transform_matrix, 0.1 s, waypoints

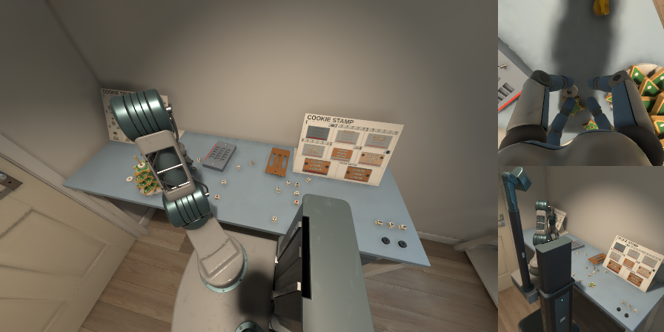R 398 -358 70, 0 0 -100, 100 3 0, 38, tips 0 -30 157, 28 0 156, 0 27 156, -28 0 156. Base. Head -78 50. Camera -44 88 703, 13 -63 -77, -98 -21 0
matrix: -0.034 0.999 -0.003 0.398 0.999 0.034 -0.001 -0.358 -0.001 -0.003 -1.000 0.070; gripper: 0.038; thumb: 0.000 -0.030 0.157; index: 0.028 0.000 0.156; middle: 0.000 0.027 0.156; ring: -0.028 0.000 0.156
base: 0.000 0.000 0.000
head: -1.360 0.872

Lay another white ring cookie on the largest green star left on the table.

matrix: -0.130 0.992 -0.002 0.424 0.992 0.130 -0.001 -0.387 -0.001 -0.003 -1.000 0.061; gripper: 0.035; thumb: 0.000 -0.029 0.155; middle: 0.000 0.026 0.155; ring: -0.025 0.000 0.155
